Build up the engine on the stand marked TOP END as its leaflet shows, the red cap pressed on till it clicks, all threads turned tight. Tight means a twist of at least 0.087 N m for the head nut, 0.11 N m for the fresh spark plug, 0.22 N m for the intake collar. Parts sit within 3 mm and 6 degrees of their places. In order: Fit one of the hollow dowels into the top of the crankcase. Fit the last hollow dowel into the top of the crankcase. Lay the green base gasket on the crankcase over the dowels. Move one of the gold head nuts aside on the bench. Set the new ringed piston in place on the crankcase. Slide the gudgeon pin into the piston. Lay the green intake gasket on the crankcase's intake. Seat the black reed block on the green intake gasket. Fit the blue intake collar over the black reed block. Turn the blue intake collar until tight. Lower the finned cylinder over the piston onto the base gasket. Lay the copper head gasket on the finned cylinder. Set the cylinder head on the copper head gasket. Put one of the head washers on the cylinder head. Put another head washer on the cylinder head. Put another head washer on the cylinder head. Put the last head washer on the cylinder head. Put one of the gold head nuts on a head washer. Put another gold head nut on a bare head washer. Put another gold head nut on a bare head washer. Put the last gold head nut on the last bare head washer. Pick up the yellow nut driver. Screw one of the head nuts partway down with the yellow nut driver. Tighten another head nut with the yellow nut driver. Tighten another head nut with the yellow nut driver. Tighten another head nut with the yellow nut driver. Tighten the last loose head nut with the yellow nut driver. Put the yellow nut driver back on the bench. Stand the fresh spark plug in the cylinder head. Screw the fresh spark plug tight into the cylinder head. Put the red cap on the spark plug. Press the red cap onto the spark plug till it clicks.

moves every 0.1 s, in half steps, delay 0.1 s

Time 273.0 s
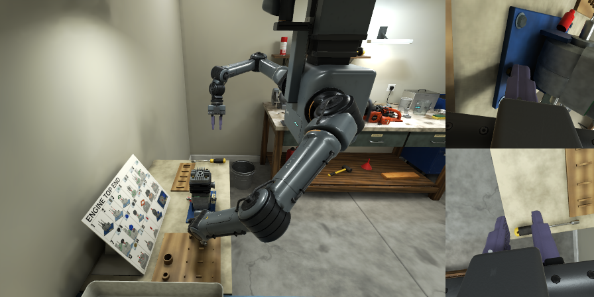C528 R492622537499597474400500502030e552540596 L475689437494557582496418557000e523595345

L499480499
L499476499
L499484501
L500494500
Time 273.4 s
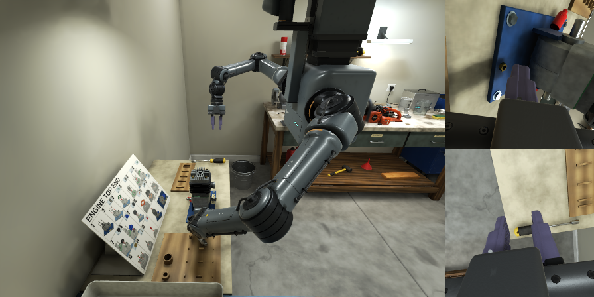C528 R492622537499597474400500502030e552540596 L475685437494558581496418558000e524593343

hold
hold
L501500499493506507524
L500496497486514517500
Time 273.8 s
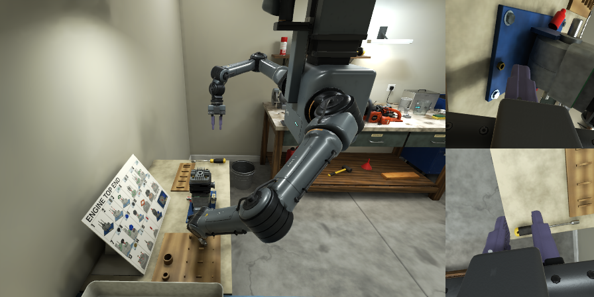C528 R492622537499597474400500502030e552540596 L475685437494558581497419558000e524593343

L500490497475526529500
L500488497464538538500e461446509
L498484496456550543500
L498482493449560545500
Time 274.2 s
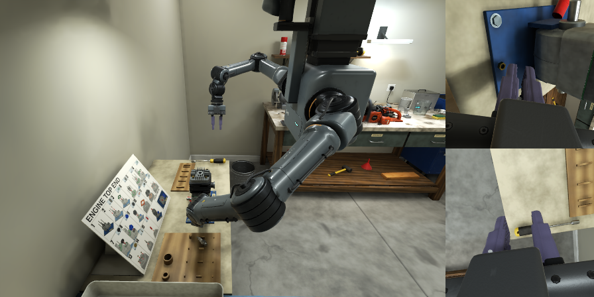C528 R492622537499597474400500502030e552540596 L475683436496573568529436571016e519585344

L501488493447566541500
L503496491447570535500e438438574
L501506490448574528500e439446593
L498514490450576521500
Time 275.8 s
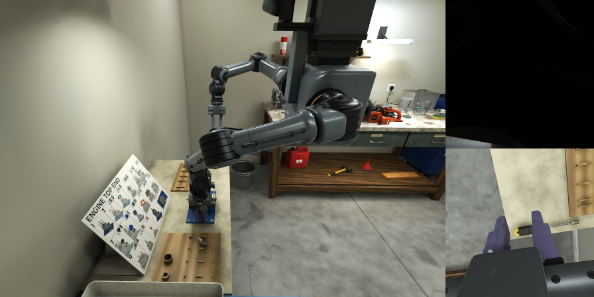C528 R492622537499597474400500502030e552540596 L476688432500600500600500509024e497570380

L500520500499500499500
L500516500
hold
hold
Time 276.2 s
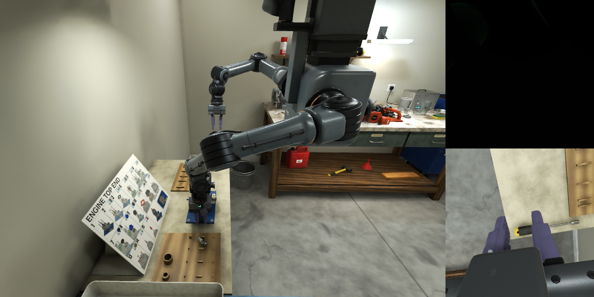C528 R492622537499597474400500502030e552540596 L476692432500600500600500509024e497573381

L499500499500500500484
hold
L500500500
hold
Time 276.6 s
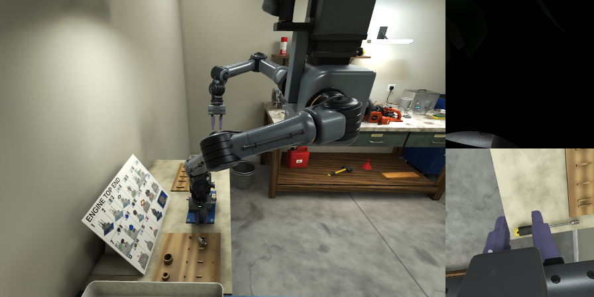C528 R492622537499597474400500502030e552540596 L476692432500600499600500509024e498574381

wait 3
L500500500500500500497
hold
hold
L500486500
L500474497500504500500
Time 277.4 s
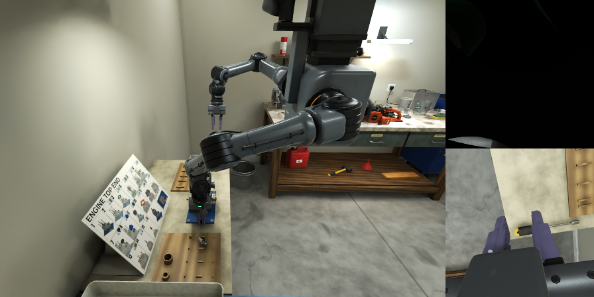C528 R492622537499597474400500502030e552540596 L476692432500600500600500509009e498574381

L501466479500518500500
L502462463500538500500e503472456
L502444463500558500500
L499426477501570499500
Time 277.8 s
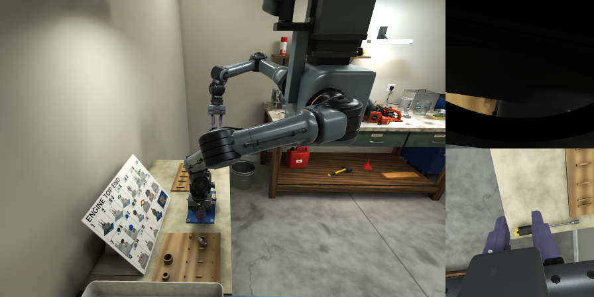C528 R492622537499597474400500502030e552540596 L476685428500600499600500494009e498568376

L494410503500574500500
L493404521500574500500
L492400531500574500500
L492402531499574499500e500418520
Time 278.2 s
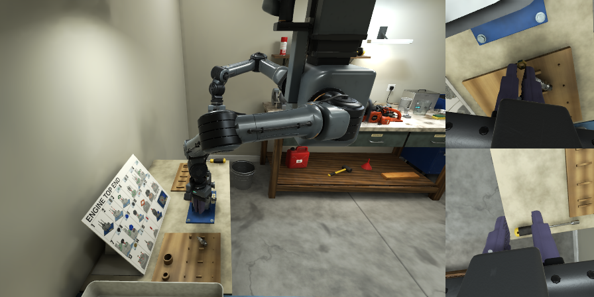C528 R492622537499597474400500502030e552540596 L475666428500600500582500443009e497553372

L492400531499574499500e503418528
L492402531499574499500e509420525
L491404536501578499500e512424528
R500500500 L488412544501580499500e514430538
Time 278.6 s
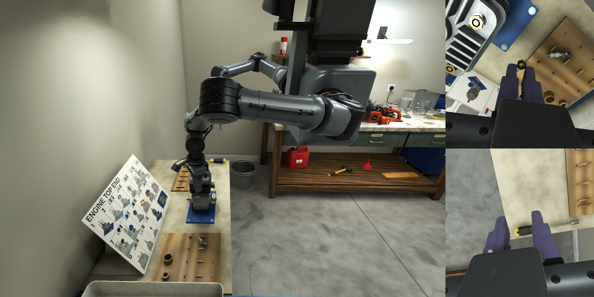C528 R492622537499597474400500502030e552540596 L473644435500600500539500408009e498535377

L483434564500586500500
L481466578500590500500
L478496587500584500500
L479518585500572500500
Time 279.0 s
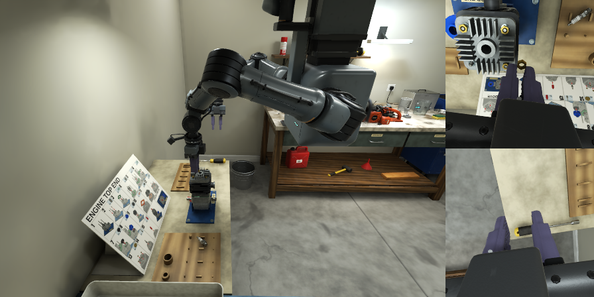C528 R492622537499597474400500502030e552540596 L470630448500600500475500403009e500524389

L485526574500558500500
L486522558500544500500
L488514538500530500500
L492510526501520501500
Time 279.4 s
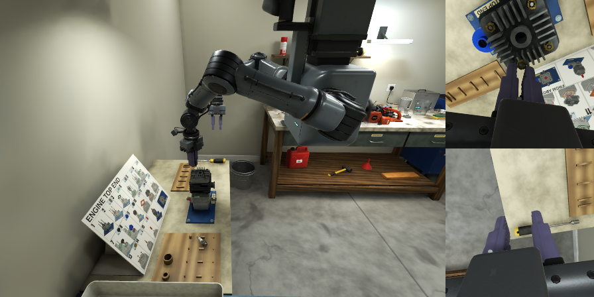C528 R492622537499597474400500502030e552540596 L466634464500600499435500424009e500527408

L497506511501510501500
hold
hold
L499498501
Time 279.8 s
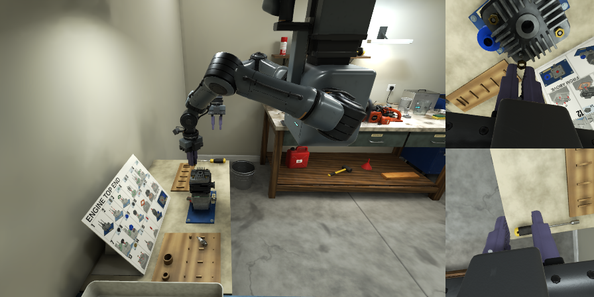C528 R492622537499597474400500502030e552540596 L465636467500600500428500431009e500528411

hold
L500502500
L500512500
L499522501
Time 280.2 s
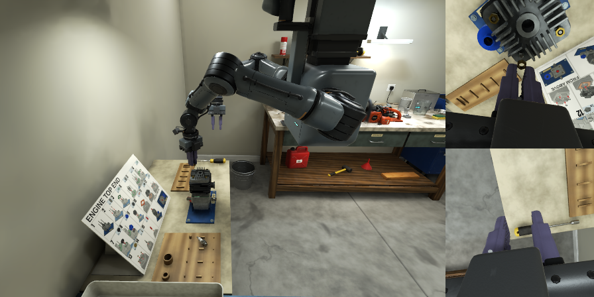C528 R492622537499597474400500502030e552540596 L465636467500600500428500430009e500528411

L499522501
L499516501e493522499
L500510500
hold
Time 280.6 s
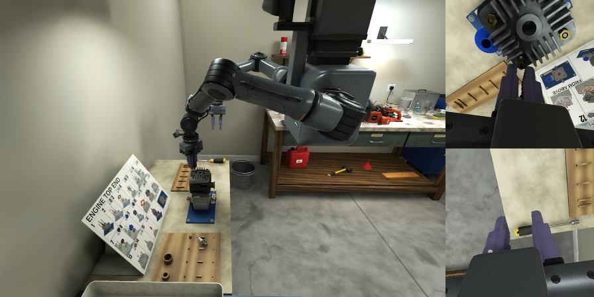C528 R492622537499597474400500502030e552540596 L465640468500600500428500430009e499532412

hold
hold
L499504499
L500508500
L500510500
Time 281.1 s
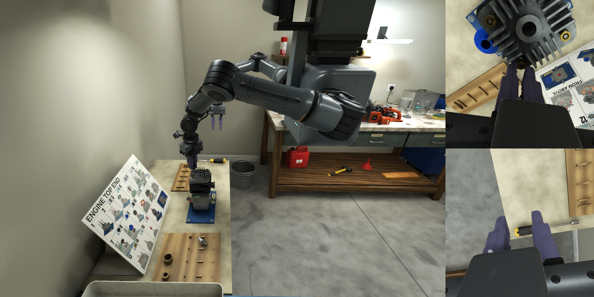C528 R492622537499597474400500502030e552540596 L465641467500600500428500430009e499533411

L500508500
L500506500
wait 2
L500502500
L500500500500500500504
hold
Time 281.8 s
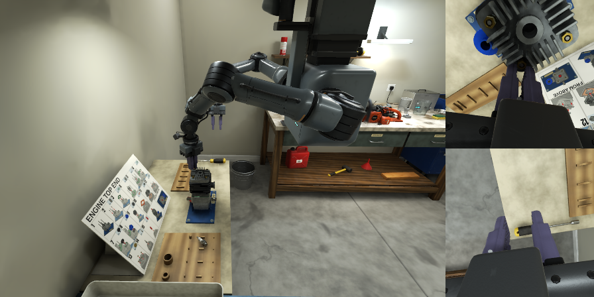C528 R492622537499597474400500502030e552540596 L465642468500600500428500430009e499534412

L499500501
L496500504
L496500504e497512500
L497500503e496514496
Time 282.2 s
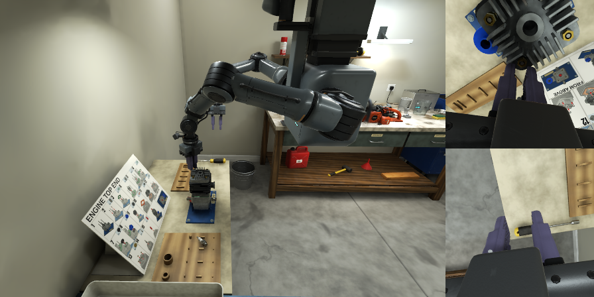C528 R492622537499597474400500502030e552540596 L464642468500600500428500430013e499534412

Le497510497
L497498503
hold
L500500500
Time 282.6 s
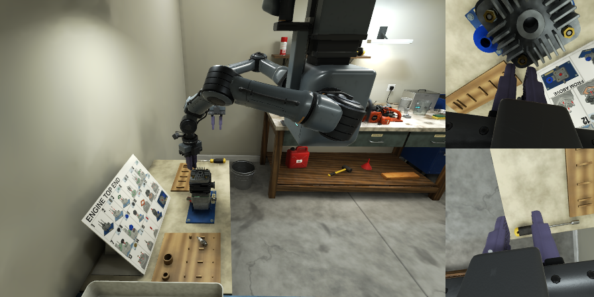C528 R492622537499597474400500502030e552540596 L464642469500600500428500430013e498536412

hold
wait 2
R497512506501492501496 L500486500
R493526513503482503500 L501470499500498500517
R488542519504470507500 L504462484503482500500
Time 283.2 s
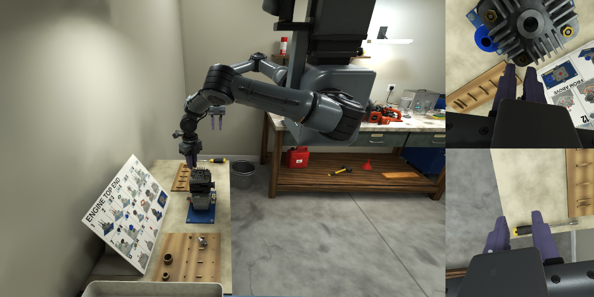C528 R491624538500597475400499497030e552540596 L464640468500600500428500430013e498535412

R484556529507460510500e482518496 L509462467504464498500
R480576536509448511500e473528491 L516472437504448498500
R476590543512436511500e464530488 L522482413507436498500
R473596546512430511500e459536483 L527486399507428496500
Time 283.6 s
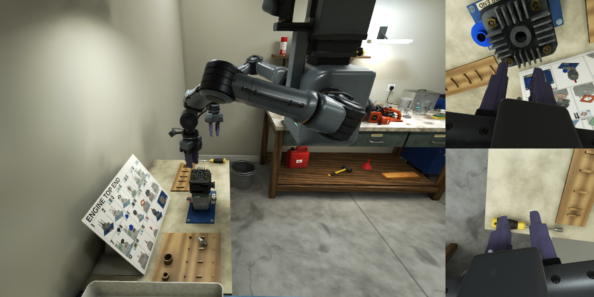C528 R487638545501598480407494464026e547543594 L467633459500600503453503412030e498531400

R471598547510428510500e456532480 L527484396508426494500
R471598550512428508500e456536480 L529488397508426494500
R470598549510428507500e453540474 L529488395507424493500
R471598547509430505500e455544471 L527488396507426490500
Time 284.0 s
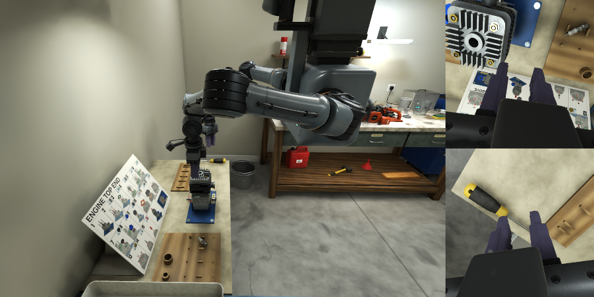C528 R481659556503599489440493420026e538551590 L473630436500600510508510401030e501532370

R474592544510432504500e460548470 L529486397508426488500
R477578539509442503500e461538468 L530486396508426488500
R481562532507452501500e467530471 L529486395508426488500
R485542524504466501500e484526482 L526486398507428487500
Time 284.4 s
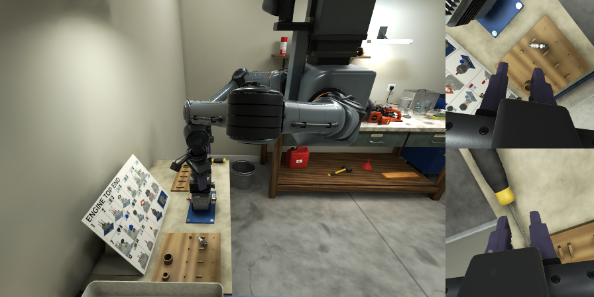C528 R475678565505600497483498401026e528560583 L479627413500599516561513421030e513535344

R490528513503478500500e494524489 L527486396507428484500
R496514507501490501500e496514496 L529486400507430484500
L526488403507434484500
L522490419505442486500
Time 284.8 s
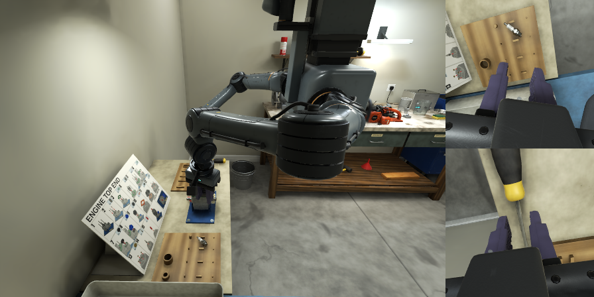C528 R474684567505600499497500400026e525565580 L485623390500598522593508465030e532539325

L517490436505454489500
L512492456503468491500
L506496470500480494500
L502498486500490497500
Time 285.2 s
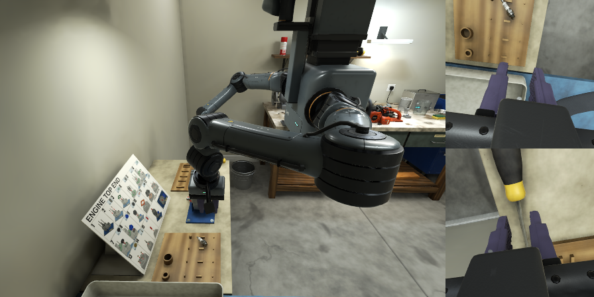C528 R474684567504600500497500400026e526565580 L489622377501597526600500496030e546544316

hold
hold
hold
R499514499
R499530499501498499500
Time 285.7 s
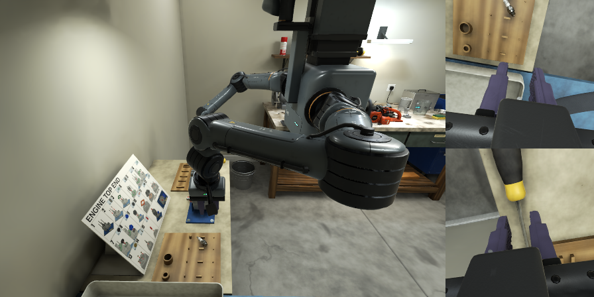C528 R474684568504600500497500400026e526565580 L489621376501597526600500499030e548544316

R500538500
R499538501499498499500
R499530501
R499522499500500500500
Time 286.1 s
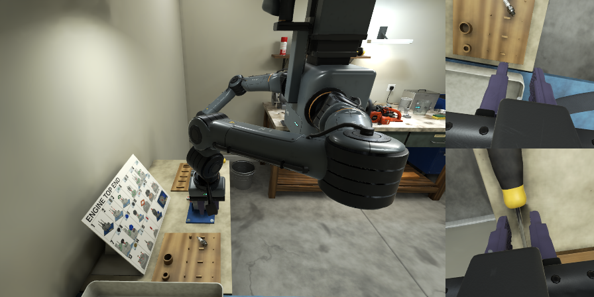C528 R474691568506600500498500400026e523570577 L489622376501597526600500499030e547544316

R500512500
R501504501
hold
R500498500500500500474
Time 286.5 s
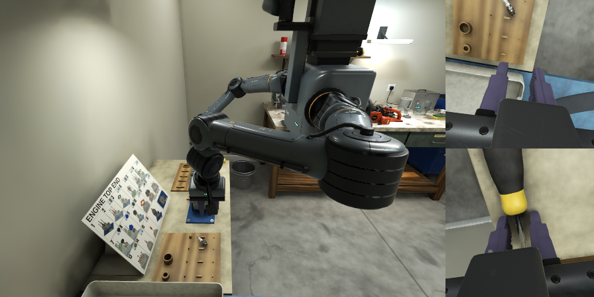C528 R474694568506600500498500400026e522572576 L489622376501597526600500499030e547544316

R500500500
hold
hold
hold
hold
